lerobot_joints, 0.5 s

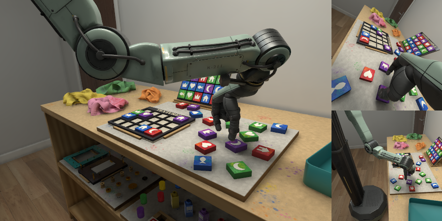R joints 43 24 70 35 -102 -98, 517 -258 73, -2 -1 -100, 50 87 -2, 33, tips 20 20 149, 19 92 150, 8 52 89, -13 48 79. Torso joints 798. Base. Camera -26 -542 348, 68 65 -33, 68 -73 -5
{"j1.pos": 43.0, "j2.pos": 24.3, "j3.pos": 69.9, "j4.pos": 35.2, "j5.pos": -101.7, "j6.pos": -97.7, "grip.pos": 28, "thumb_x.pos": 19.8, "thumb_y.pos": 20.4, "thumb_z.pos": 148.9, "index_x.pos": 19.4, "index_y.pos": 92.2, "index_z.pos": 150.1, "middle_x.pos": 7.9, "middle_y.pos": 52.3, "middle_z.pos": 89.2, "ring_x.pos": -13.2, "ring_y.pos": 48.2, "ring_z.pos": 79.4, "t1.pos": 798.4, "forward.pos": 0.0, "left.pos": 0.0, "turn_left.pos": 0.0}

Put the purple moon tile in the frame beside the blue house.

{"j1.pos": 44.2, "j2.pos": 32.7, "j3.pos": 54.8, "j4.pos": 34.4, "j5.pos": -101.7, "j6.pos": -110.2, "grip.pos": 29, "thumb_x.pos": 19.9, "thumb_y.pos": 20.2, "thumb_z.pos": 148.9, "index_x.pos": 19.3, "index_y.pos": 91.8, "index_z.pos": 150.0, "middle_x.pos": 7.9, "middle_y.pos": 52.4, "middle_z.pos": 89.4, "ring_x.pos": -13.2, "ring_y.pos": 48.2, "ring_z.pos": 79.5, "t1.pos": 798.4, "forward.pos": 0.0, "left.pos": 0.0, "turn_left.pos": 0.0}
